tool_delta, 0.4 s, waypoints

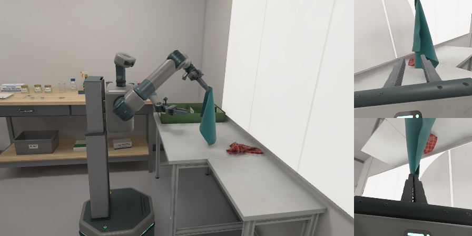R 237 340 1716, 63 63 -45, 58 0 81, 3. L 105 551 1836, 90 0 -45, -45 0 -90, 45. Base. Camera 1536, 1 31 95, 100 -4 0

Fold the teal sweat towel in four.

R491486513521501516497 L500500500500500500500 B500500500
